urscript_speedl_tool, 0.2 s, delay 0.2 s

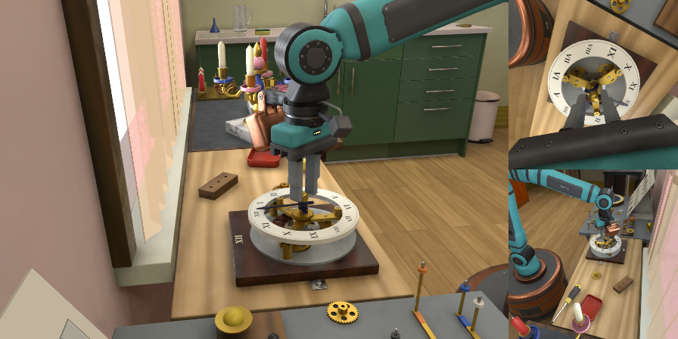R 75 312 637, 0 100 0, -73 0 -68, 28. Camera 417, -1 39 92, 100 3 0

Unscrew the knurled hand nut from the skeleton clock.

speedl(in_tool([-0.003, 0.001, 0.000, 0.02, -0.01, 2.00]), a=5)
rq_move(191)
